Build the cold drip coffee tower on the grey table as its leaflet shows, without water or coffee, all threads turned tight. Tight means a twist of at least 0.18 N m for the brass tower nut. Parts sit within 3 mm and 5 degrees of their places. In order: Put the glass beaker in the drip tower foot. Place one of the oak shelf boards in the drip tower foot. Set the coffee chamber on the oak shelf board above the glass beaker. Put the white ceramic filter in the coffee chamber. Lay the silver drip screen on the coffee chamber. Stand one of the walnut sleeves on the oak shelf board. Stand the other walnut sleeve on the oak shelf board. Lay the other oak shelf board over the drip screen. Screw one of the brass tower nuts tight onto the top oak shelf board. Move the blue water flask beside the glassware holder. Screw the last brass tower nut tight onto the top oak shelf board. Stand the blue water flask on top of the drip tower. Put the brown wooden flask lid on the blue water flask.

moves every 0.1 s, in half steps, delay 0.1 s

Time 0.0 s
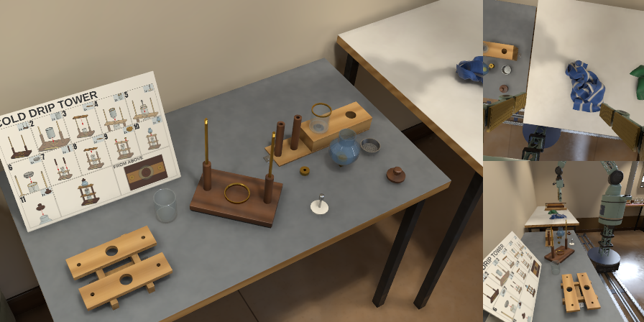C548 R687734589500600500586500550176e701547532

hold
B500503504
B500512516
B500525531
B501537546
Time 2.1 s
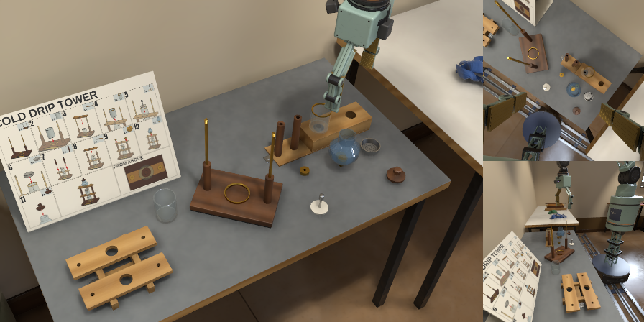C548 R569734524500600500554500584176e607547480

hold
R488500496500502500460
R473498491500502500460
R447496484500504500460
R425494479500506500460
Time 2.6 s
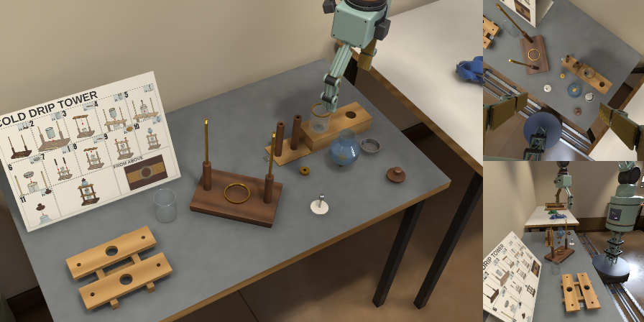C548 R566734523500600500555500584166e606547479

R406492472500508500460
R400492469500510500460
R397494469501508502460
R395492470499508503471
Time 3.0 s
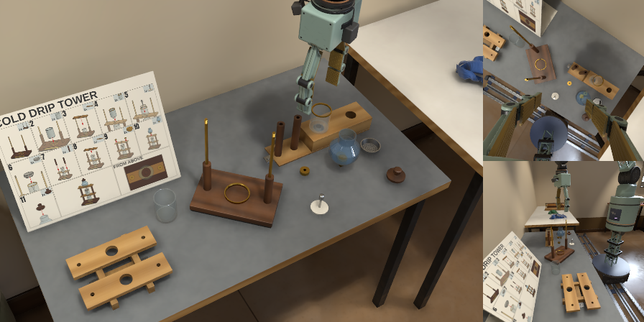C548 R548732518501600500560499580109e596550473

R395492470499510503500
R395492470499510503500
R397494469499508503500
R397492469499508506500
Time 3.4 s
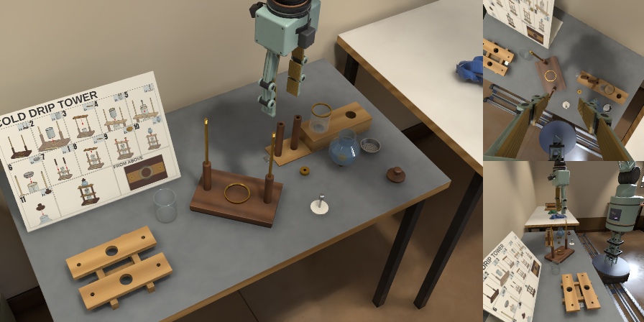C548 R525730511502600501565498576080e584554467

R397492469499510506500
R397492469499510503500
R395494470499508503500
R394494471500508504500
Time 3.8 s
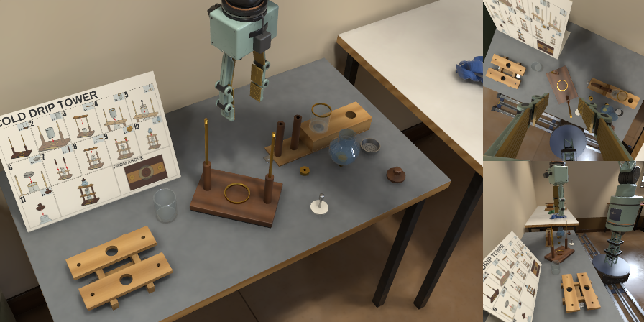C548 R503728504502600500571499571080e573560461

R396492471500508504500
R398492470500508504500
R401494471500508504500
R409494473500508504500
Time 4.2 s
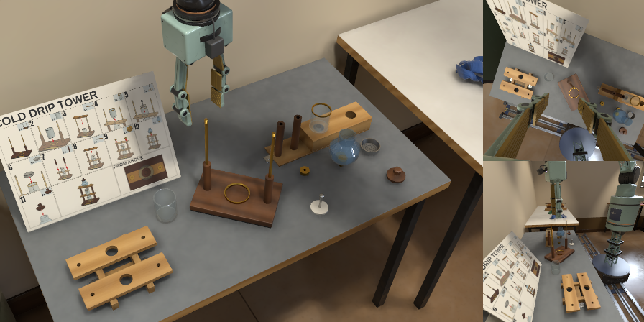C548 R480727497502600500575498566080e562569456

R424496477499508506500
R441498485499506506500
R462498489
R477498493499502503500
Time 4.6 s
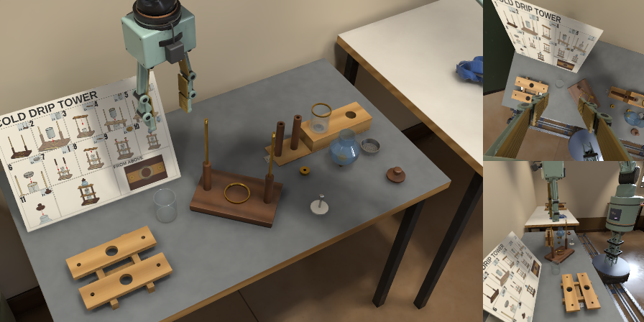C548 R463726492502600500579499562080e554577453

R490500499
hold
hold
R500498500
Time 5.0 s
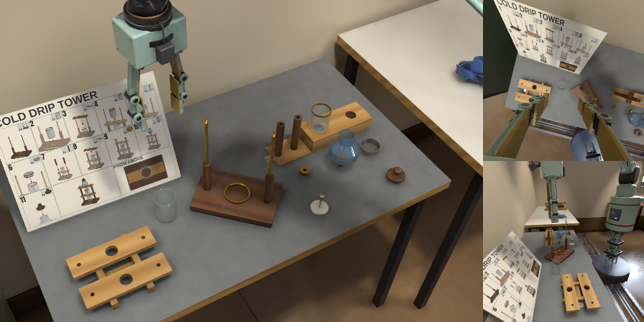C548 R460725491501600500579499561080e552579452

hold
R500504500
R500514500e502512499
R500526500e502524499
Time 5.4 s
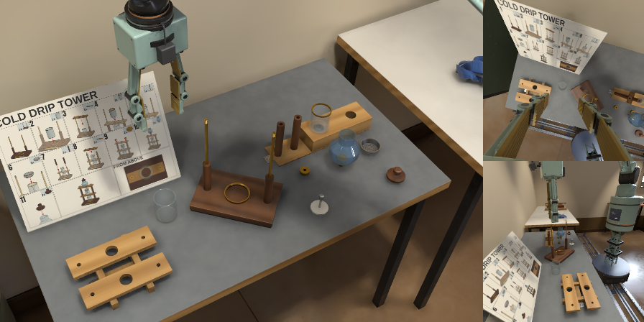C548 R460726491500600500579500561080e552578452

R500534500e502534499
R500538500e502538499
R500546500e500544500
R500556500e497546499
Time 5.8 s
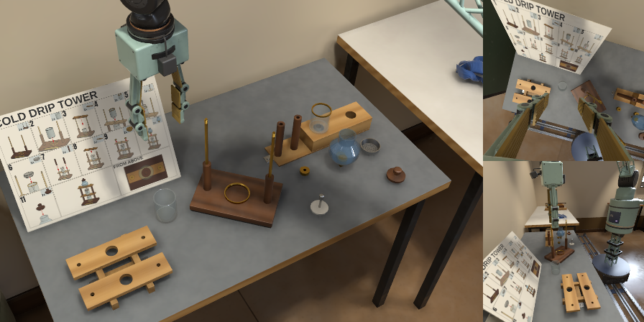C548 R460734491500600500579500561080e552585452

R500550500e497544499
R500542500e500540500
R500534500e502536499
R500534500e502534499
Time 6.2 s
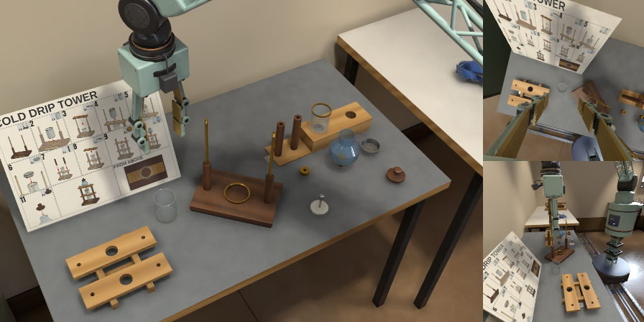C548 R460744491500600500579500561080e552595452

R500536500e502536499
R500540500e502540499
R500544500e500542500
R500542500e500540500
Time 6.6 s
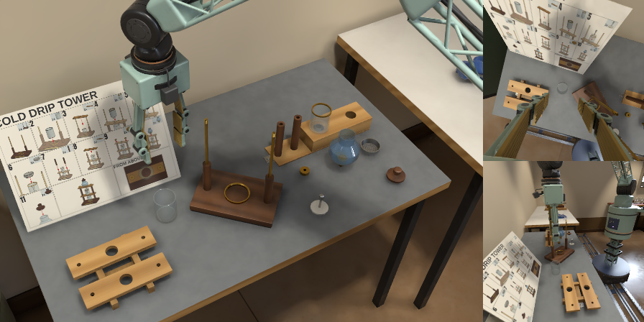C548 R460752491500600500579500561080e552603452

R500538500e502538499
R500538500e502538499
R500536500e502538499
R500540500e502540499
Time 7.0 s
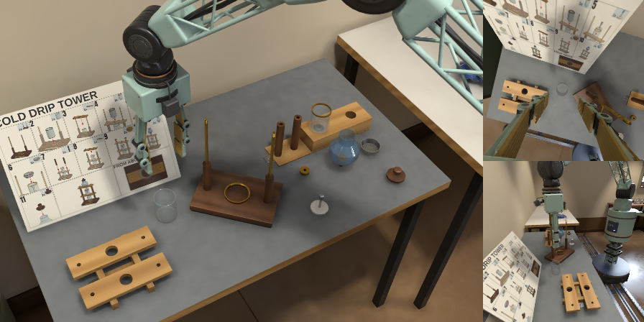C548 R460761491500600500579500561080e552612452

R500542500e500542500
R500542500e500540500
R500540500e500538500
R500538500e500538500
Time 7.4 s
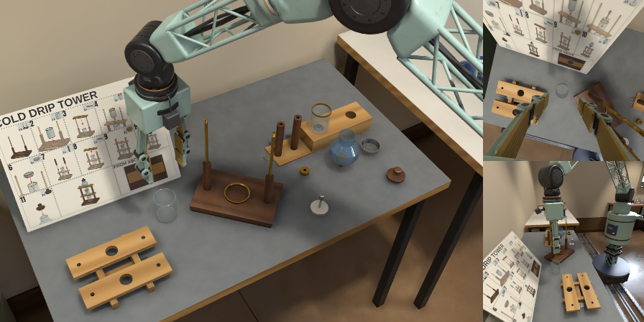C548 R460770491500600500579500561080e552621452

R500538500e502538499
R500538500e502540499
R500542500e502540499
R498540501e500540500
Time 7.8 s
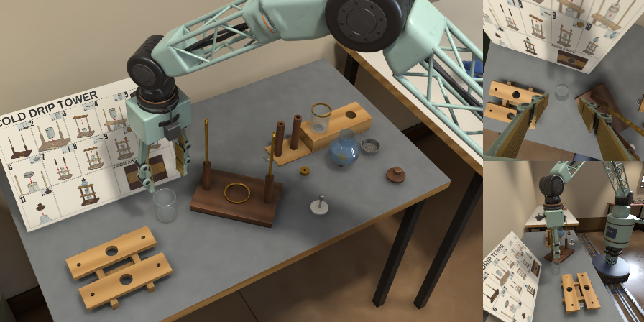C548 R460778491500600500579500561080e552629452

R500540500e500538500
R500536500e502536499
R500528500e505532497
R500516500e505524497
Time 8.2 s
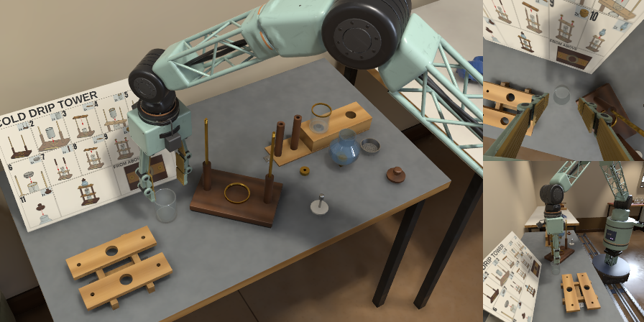C548 R460786491500600500579500561080e552638452

R500508500
hold
hold
hold
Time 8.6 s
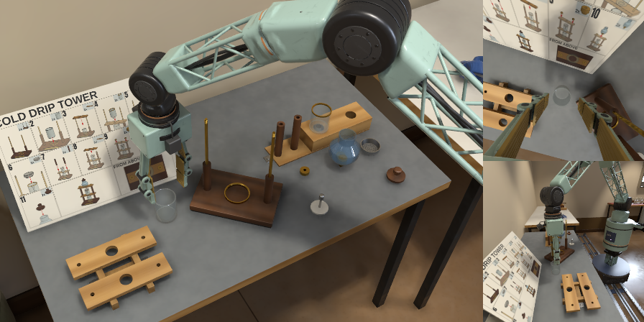C548 R460788491500600500579500561080e553641452

hold
R500502500500496500500
R500504500500490500500
R497506499500482500500
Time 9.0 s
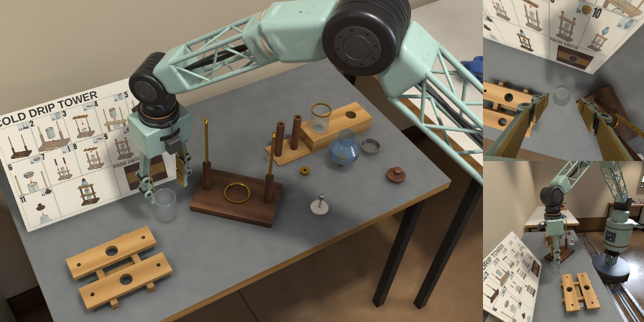C548 R460788491500600500578500563080e552641452

R494510499501474502500
R494514499501468502500
R494516499500468500500
R496518500500472500500
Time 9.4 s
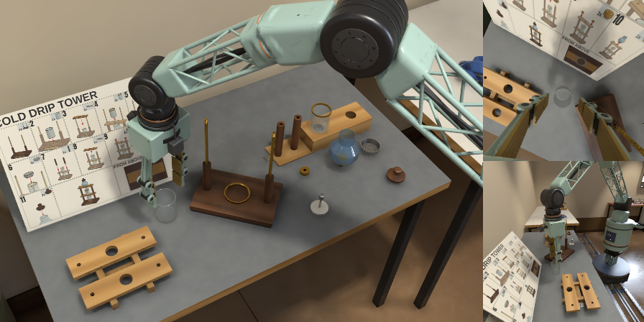C548 R459790491500600500563500577080e552642452

R497522499500476500500
R499528498500484500500
R497536499500490500500
R498532501
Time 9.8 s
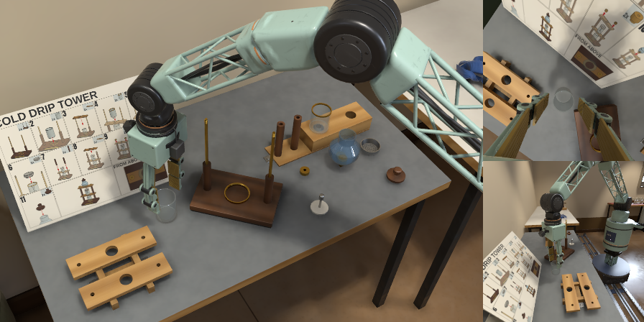C548 R459796491500600500551500586080e550645453

R500522500
hold
R500502500
R500500500
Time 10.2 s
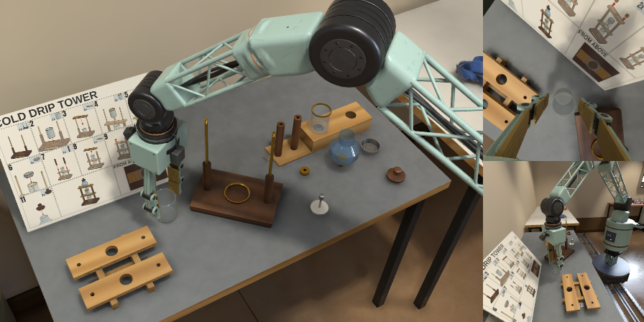C548 R459800491500600500550500587080e548648453

R500500500500500500460
R500500500500500500460
R500502500500500500460
R500502500500500500460
R500502500500500500460
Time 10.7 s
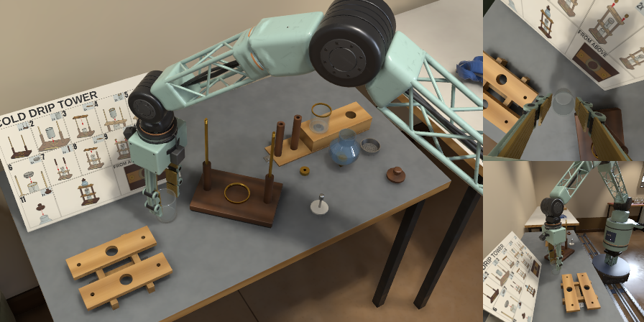C548 R459800491500600500550500587057e548648453

R500502500500500500490
R500502500500500500490
R500502500500500500490
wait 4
R500490500
R502476499
R513454494500496500500
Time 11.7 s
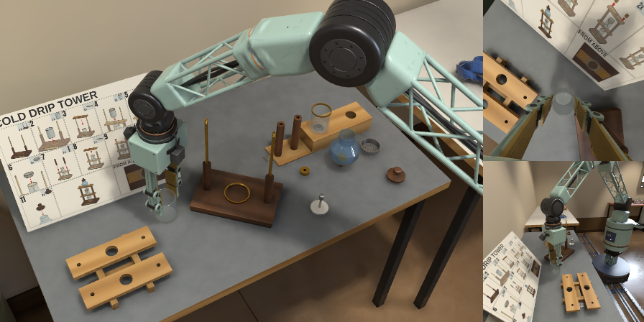C548 R459799491500600500550500587056e548648453

R527442487500488500500
R553448476500478500500
R575466469499470498500
R586480467499466498500
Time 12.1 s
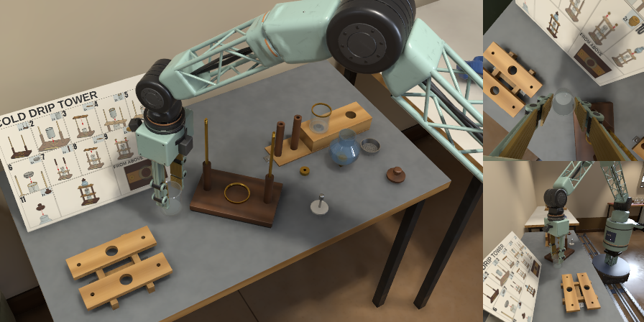C548 R465789488499600500542500591056e555637450

R588482470500466496500
R585484481500466496500
R581486493498464494500
R576486511497464495500
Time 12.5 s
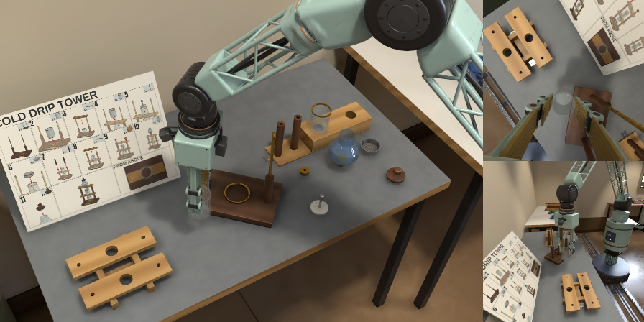C548 R483785482498600501517499599056e566622446

R570486529497464495500
R562486553498466497500
R551488572501468497500
R534496580501474497500
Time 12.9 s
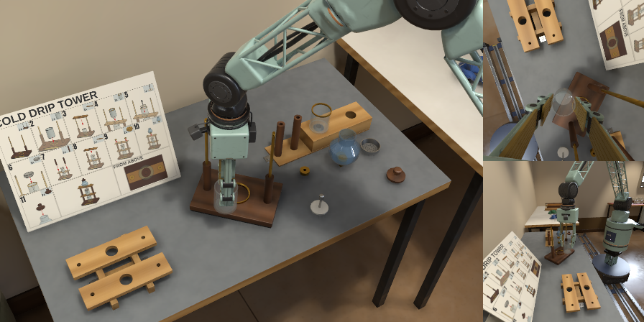C548 R499782487499600500490500599056e576615450

R520506573501482497500
R510526553503488498500
R505536530504494500500
R501534513
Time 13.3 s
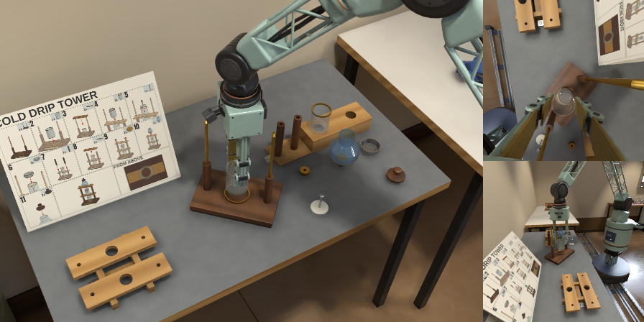C548 R504783502500600498475502597056e578618459

R500522504
R500510500
R499504498
hold
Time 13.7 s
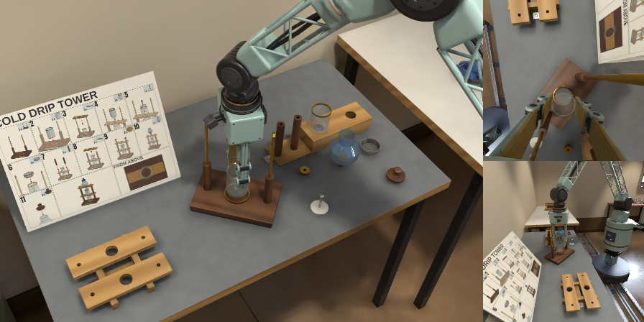C548 R504789504500600500474500597056e576620461

hold
hold
R500504500
R500508500
R500510500
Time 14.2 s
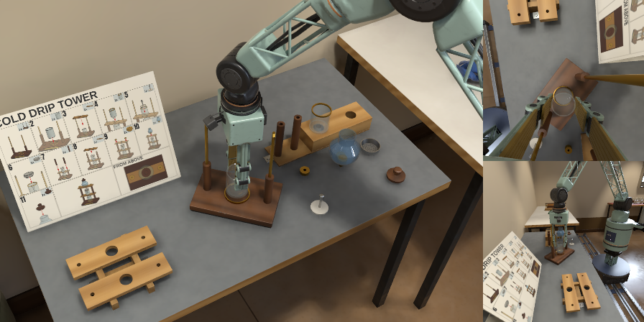C548 R504789504500600500474499597056e576621461

R500510500
R500510500
R500510500
R500510500
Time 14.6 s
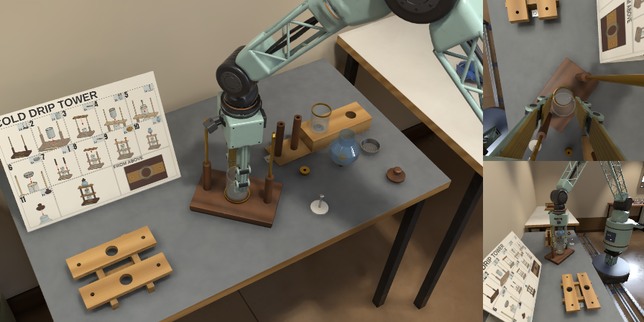C548 R504792504500600500474500597056e575622461

R500508500
R500504500
hold
hold
hold
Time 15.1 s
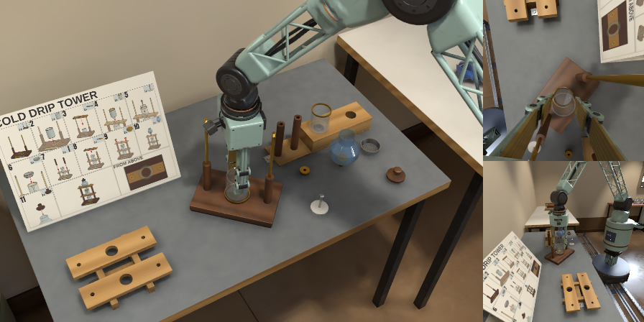C548 R504793504500600500474500597056e574623462

hold
hold
hold
R501500502500500500514
R503500501
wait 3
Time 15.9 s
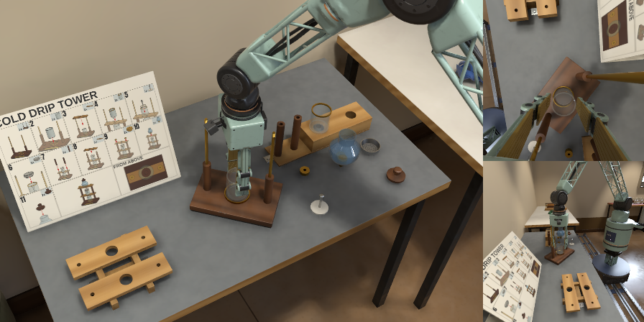C548 R505793504500600500474500597071e574623462

R500490500
R500476500
R498452497
R497434492500498500503
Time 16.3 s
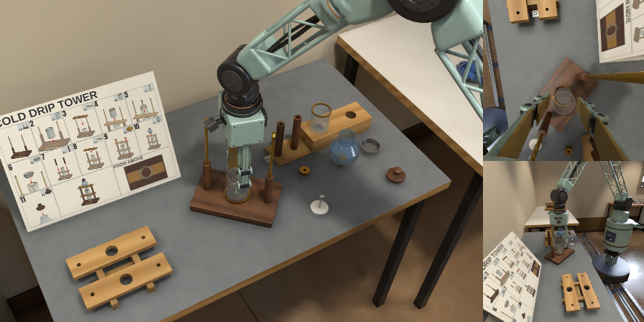C548 R505789504500600500474499597071e575621461

R492440472
R483462447499496498500
R469490422499494498500
R460506407499492498500
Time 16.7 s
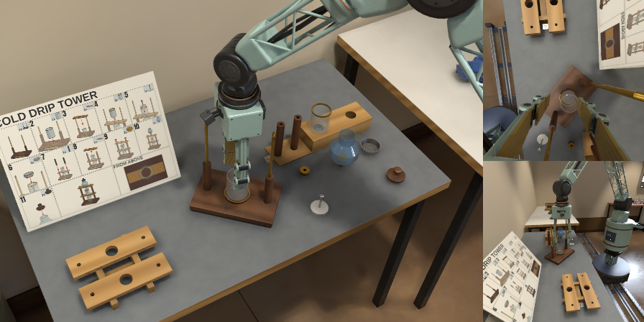C548 R502779496500600500472499596074e579615455

R448514403500492500500
R441516407500492500500
R434514412497490499500
R426516417496490500500
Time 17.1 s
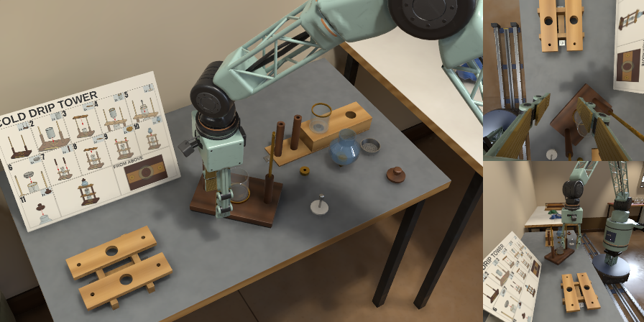C548 R491781475500600502466499594074e572616443

R418516424497492502500
R414514429499492503500
R409516432499492503500
R406516434497490502500
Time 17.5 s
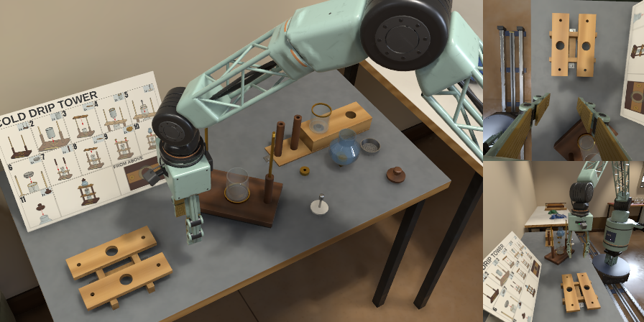C548 R473785459501600501460499592074e561623434

R406516439498490504500
R406516439498492504500
R409518439498492504500
R415522445499492503500
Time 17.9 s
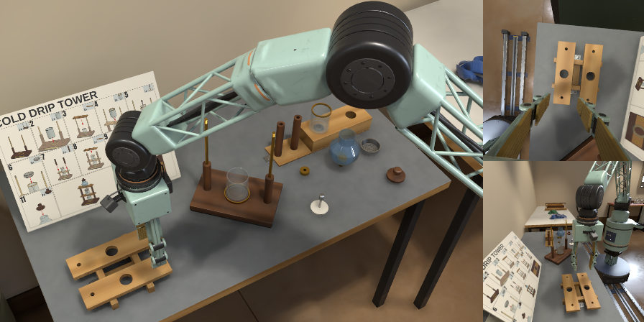C548 R453788445502600500454500589074e549635426

R434534457500494504500
R458546472
R481544489499498506500
R492530498
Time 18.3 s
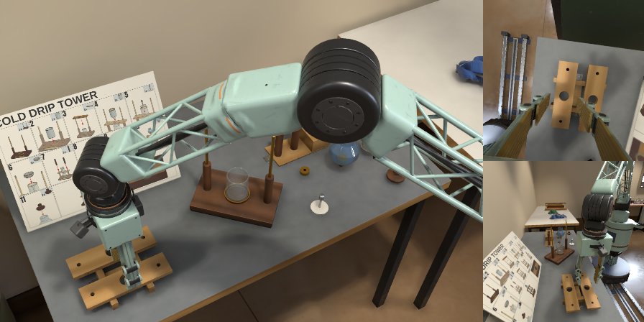C548 R441796436502600501451500587074e539648421

R498514504498500504500
hold
hold
hold
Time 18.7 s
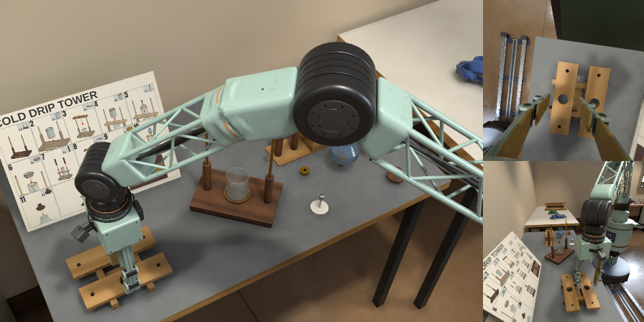C548 R440799437500600500450500587074e538650421

R500508500
R500516500
R500524500
R500526500
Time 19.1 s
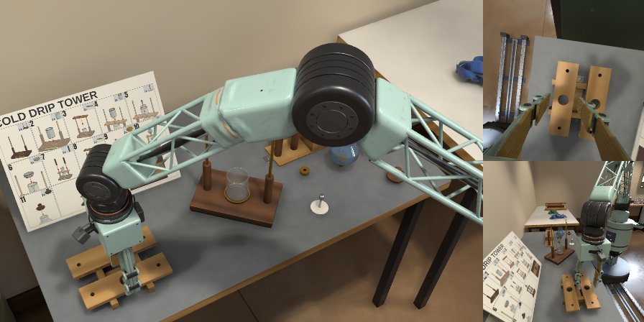C548 R440801437500600500450500587074e538650421

R500522500
R500514500
R502506499
hold
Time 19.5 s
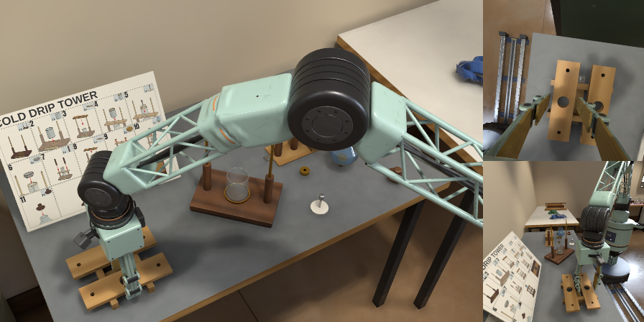C548 R440805437500600500450500587074e536653422

R500500500
R498500501500500500460
R500500500500500500460
R500500500500500500460
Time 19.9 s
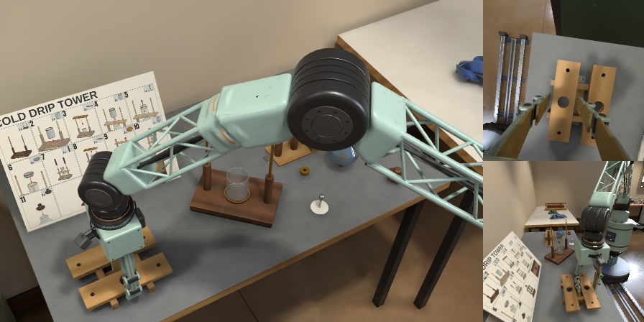C548 R440805437500600500450500587073e536653422

R500500500500500500460
R500502500500500500460
R500500500500500500490
R500500500500500500490
R500500500500500500490
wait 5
R500490500
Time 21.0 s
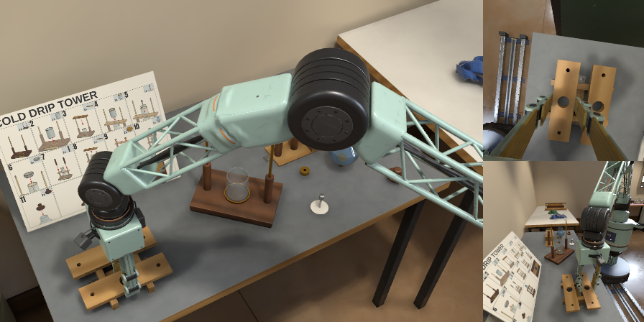C548 R440805437500600500450500587057e536653422

R500474500
R504446502
R507424507500502500500
R516408518500506500500
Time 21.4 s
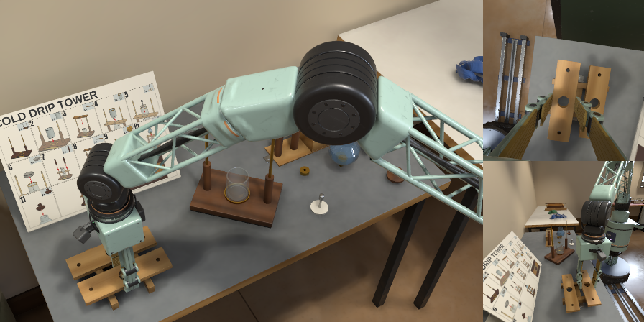C548 R441797437500600500451500587057e538649421

R524406527499510498500
R538410537499512498500
R547420548501514497500
R555432557501518497500
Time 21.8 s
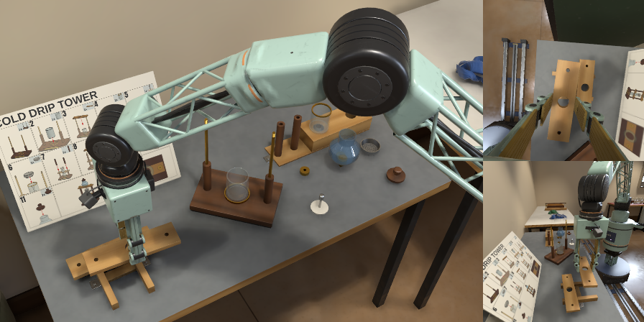C548 R447778444499600500457499590057e548636424

R559440562500520496500
R562446567500522496500
R565448568501522497500
R565450568501522497500
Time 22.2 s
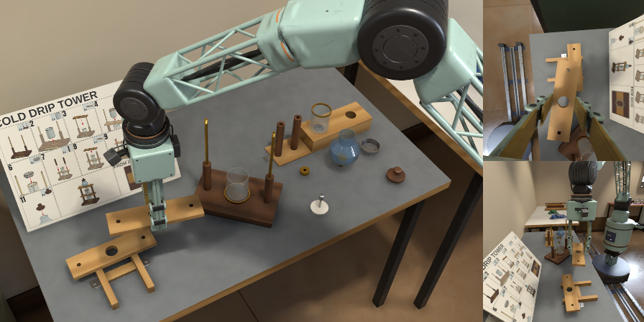C548 R460765457499600500472500596057e559624430

R565450568501522497500
R563450569501522497500
R565450568501522497500
R565450568501522497500
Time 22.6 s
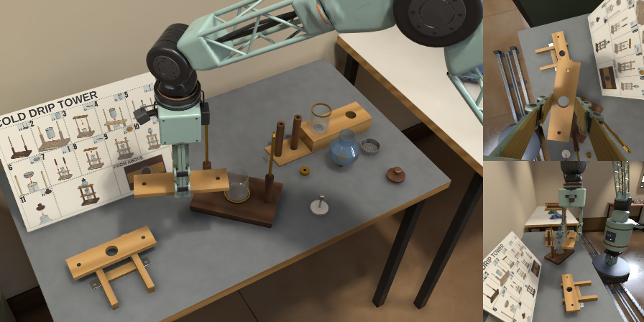C548 R474754472498600500488500599057e572614436

R565450568501522497500
R565450568502522496500
R563450569502522496500
R562450567501522497500
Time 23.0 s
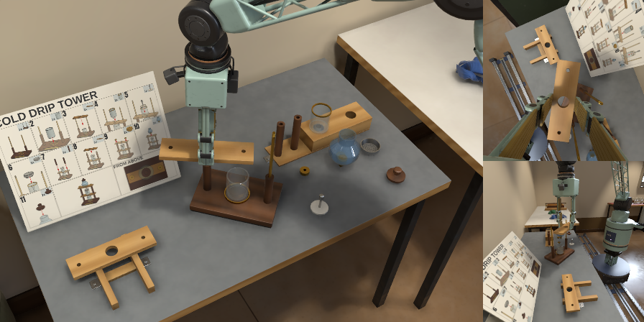C548 R488743486498600500505500600057e584606441

R562452565501520497500
R557462559501518497500
R547476551501516497500
R534502538502512496500
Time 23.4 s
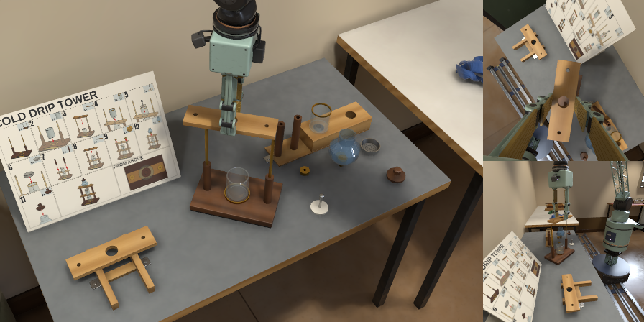C548 R501734499498600499519501598057e594600446

R522522524502508496500
R509530511
R503522505
R500510500
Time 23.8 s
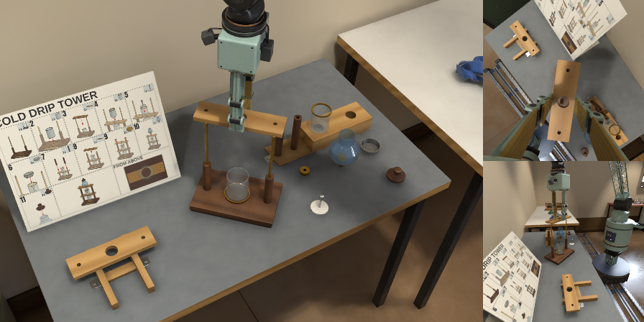C548 R505738504500600500524500597057e596601449

hold
hold
hold
R500502500
R498506501
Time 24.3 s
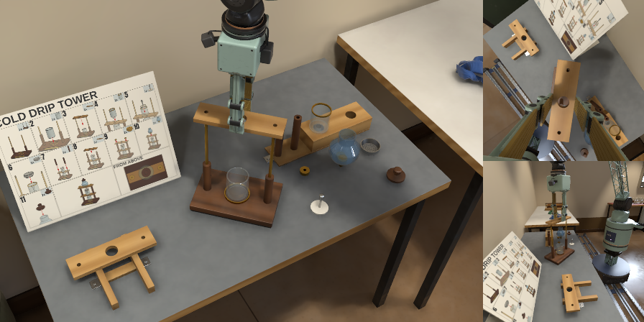C548 R505739504500600500524500597057e595601449

R498508501
R498508501
R500508500
R500510500
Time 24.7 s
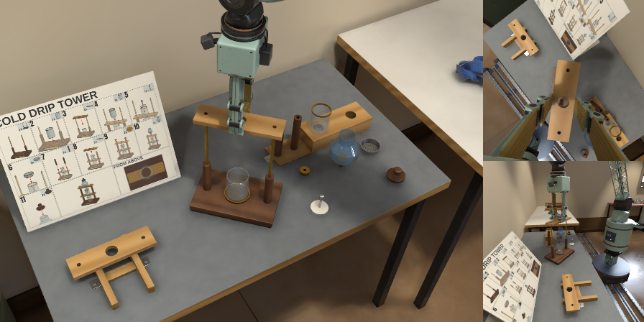C548 R505740504500600500524500597057e594602449

R500510500
R500508500
R500508500
R500508500
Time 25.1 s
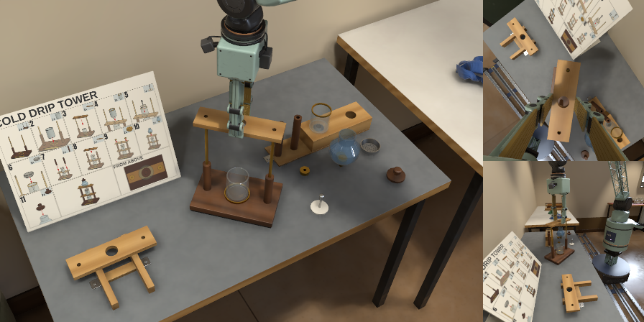C548 R505742504500600500524500597057e594602450

R500510500
R500510500
R500508500
R500508500
